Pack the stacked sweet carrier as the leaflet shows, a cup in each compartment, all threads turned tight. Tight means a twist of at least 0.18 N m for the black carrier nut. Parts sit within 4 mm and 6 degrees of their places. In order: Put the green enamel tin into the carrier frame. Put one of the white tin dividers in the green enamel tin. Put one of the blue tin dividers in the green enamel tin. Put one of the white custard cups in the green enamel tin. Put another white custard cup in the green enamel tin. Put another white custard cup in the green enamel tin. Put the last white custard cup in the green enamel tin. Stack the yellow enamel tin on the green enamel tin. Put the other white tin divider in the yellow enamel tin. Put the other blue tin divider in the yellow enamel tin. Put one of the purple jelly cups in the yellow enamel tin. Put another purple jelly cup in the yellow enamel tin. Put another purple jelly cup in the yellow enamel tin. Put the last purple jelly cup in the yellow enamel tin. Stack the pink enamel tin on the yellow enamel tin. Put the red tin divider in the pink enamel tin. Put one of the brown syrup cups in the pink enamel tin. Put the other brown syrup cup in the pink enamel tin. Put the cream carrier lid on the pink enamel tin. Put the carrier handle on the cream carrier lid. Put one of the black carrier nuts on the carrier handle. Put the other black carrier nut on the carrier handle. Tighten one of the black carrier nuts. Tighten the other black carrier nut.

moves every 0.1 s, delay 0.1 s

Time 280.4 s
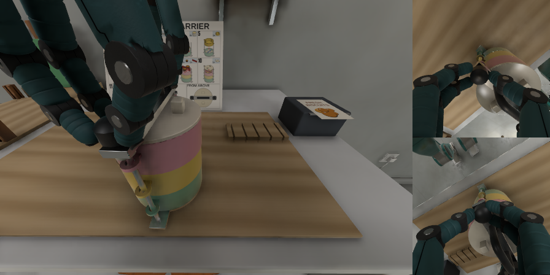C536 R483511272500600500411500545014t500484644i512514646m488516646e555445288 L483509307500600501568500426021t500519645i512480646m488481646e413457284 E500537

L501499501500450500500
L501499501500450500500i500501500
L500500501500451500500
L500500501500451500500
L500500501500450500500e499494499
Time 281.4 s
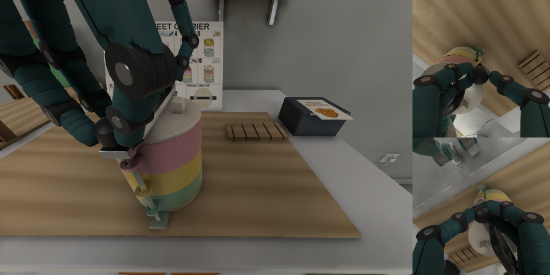C536 R483511272500600500411500545014t500484644i512514646m488516646e555445288 L483509308500600500574500567021t500519644i512480646m488481646e413455284 E500537

hold
Rt500521489m500479490 Lm500501499
hold
L500501500
hold
Lm500501500
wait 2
Lt500498501i500504500m500497501
hold
L500500500500501500500t500503501i500504500
L500500500500505500500t500494498i500506498m500506499
L500500499500515500500t500485493i500512495m500513496
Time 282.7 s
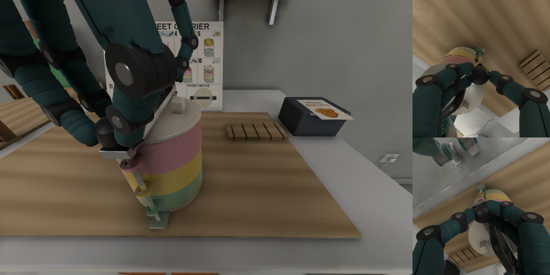C536 R483511272500600500411500545014t500484644i512514646m488516646e555445288 L483509308499600500577500564021t500519645i512482647m488479646e413455284 E500537

L500500499500526500500t500482492i500514494m500515495
L501500499500532500500m500511496
L501499499500535499500t500482492i500515495m500512496
L500499499500536499500t500480491i500517494m500513495
Rt500522489m500478490 L500499499500534500500t500478490i500519493m500515495
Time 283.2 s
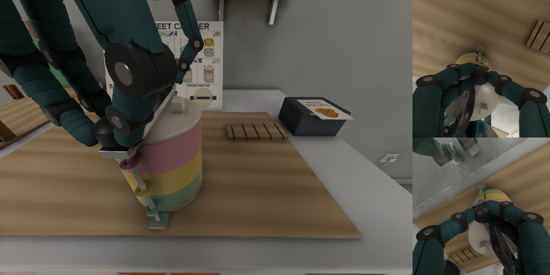C536 R483511272500600500411500545014t500484644i512514646m488516646e555445288 L483510308500600500599500512014t500516644i512484646m488485645e413456284 E500537

L500499500500526500500t500477489i500520492m500515494
L500499500500517500500t500477488
L500499500500513500500
R500500500500500500500 L500500500500499500500
hold
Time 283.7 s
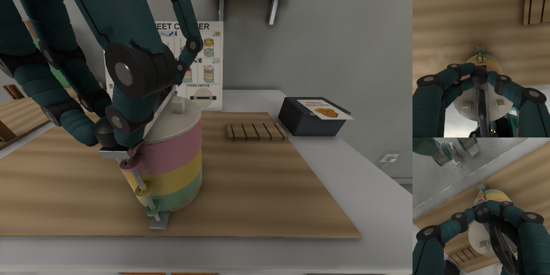C536 R483511272500600500411500545014t500484644i512514646m488516646e555445288 L483510308500600500598500482013t500515644i512484646m488485645e413457284 E500537

hold
hold
hold
R500500500500507500500 L500500500500507500500
R500500500500513500500 L500500500500514500500
R500500500500515500500 L500500500500516500500
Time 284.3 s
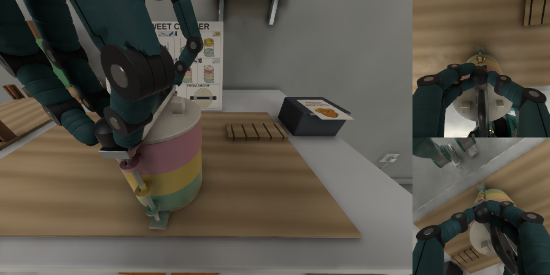C536 R483511272499600500415499552013t500484644i512513646m488516646e555445288 L483510308499600500598501478013t500515644i512484646m488485645e413457284 E500537

R500500500500515500500 L500500500500516499500
R500500500500516499500 L500500500500517499500
R500500500500515499500i500490496m500477489 L500500500500516500500
R501500501500510500500 L500500500500510500500
R501500501
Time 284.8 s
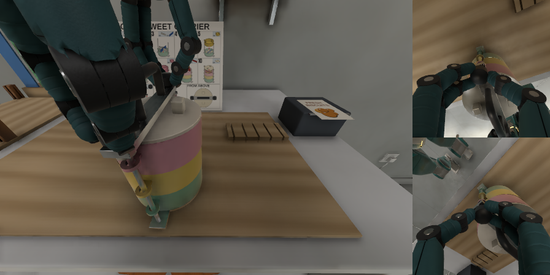C536 R483511271500600501429500571013t500484644i512512645m488518646e554444288 L483510307500600500589500455013t500515644i512484646m488486645e413457284 E500537

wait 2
Rt500511495i500495498m500487495 Lt500488495i500511496m500507497
Rt500499500i500499500m500499500 Lt500499500i500501500m500501500
Rt500498500i500501500m500501500 Lt500501500i500499500m500499500
Rt500497500i500503500m500502500 Lt500502500i500498500m500497500
Rt500497500i500504500m500503500 Lt500503500i500497500m500496500
Rt500495500i500509500m500504499 Lt500503500i500496500m500495500
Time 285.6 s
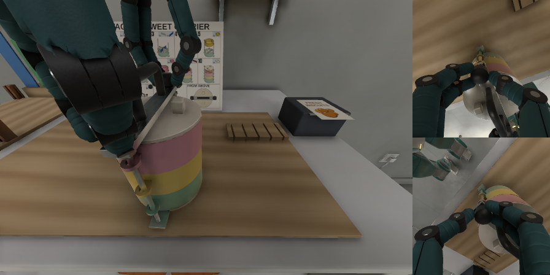C536 R482511271499600500431499572019t500482645i512514646m488521647e555444288 L483510307500600500589500454018t500518645i512481646m488484645e413457284 E500537

Ri500510501m500504500
Rt500496501i500510501m500502500 Lm500497500
Lm500499500
Ri500501500 Lt500501500i500499500m500499501
Rt500499500 Lt500502500m500498501
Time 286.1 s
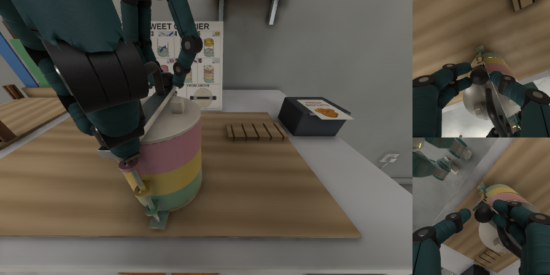C536 R483511272500600501431499572032t500476645i512525647m488524647e555444288 L483510307500600500588500453025t500521645i512478646m488480645e413457284 E500537

Ri500498500 Lt500503500i500499500
R500496500 L500496500t500503501m500498501
R500490500 L500490500
R500482500 L500482500
R500475499 L500475500m500499500
R503471499 L497471500
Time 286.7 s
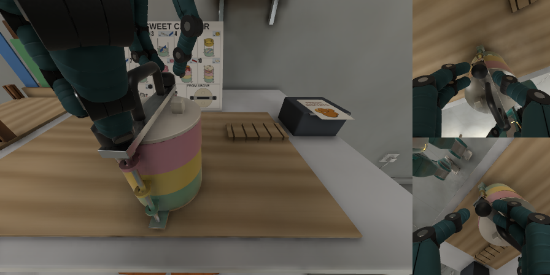C536 R483504271499600501431499572031t500475645i512524647m488524647e555440287 L483502307500600500588500453030t500525646i512477646m488477647e413453284 E500537

R509472500 L491471500
R519475500 L481474500
R531478500e531487494 L470478501
R537481501e537488493 L464482500
R536484500e536492492 L464484500
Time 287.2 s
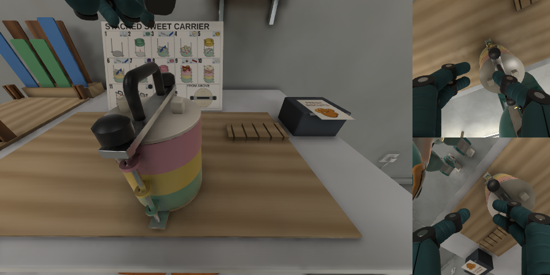C536 R493491272499600501431499572031t500475645i512524647m488524647e564434285 L473490307500600501588500453030t500525646i512477646m488477647e407448281 E500537

R530487500e530496493 L469487500e478491486
R522490500e521496493 L478489500e485485486
R513495500 L487495500e492488491
Le497494496
hold
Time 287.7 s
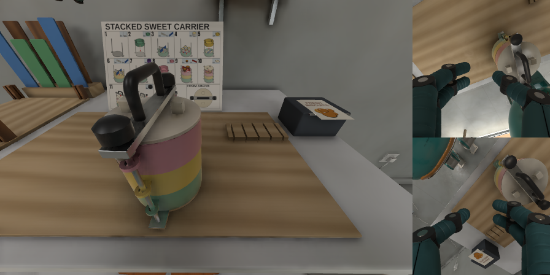C536 R505486271499600501431499572031t500475645i512524647m488524647e579431281 L461485307500600500588500453030t500525646i512477646m488477647e396442273 E500537

hold
hold
hold
R500500500 L500500500
hold
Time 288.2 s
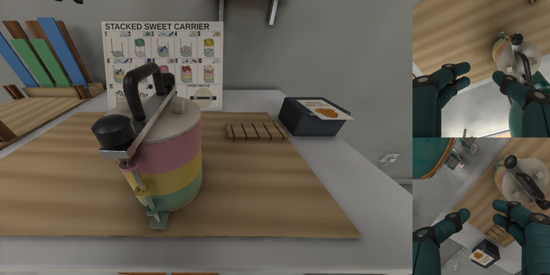C536 R505486271500600500431499572031t500475645i512524647m488524647e579431281 L461485307500600500588500453030t500525646i512477646m488477647e396442273 E500537

hold
hold
hold
hold
hold
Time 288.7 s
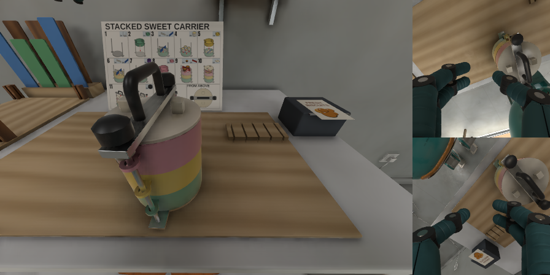C536 R505486271500600500431499572031t500475645i512524647m488524647e579431281 L461485307500600500588500453030t500525646i512477646m488477647e396442273 E500537

done
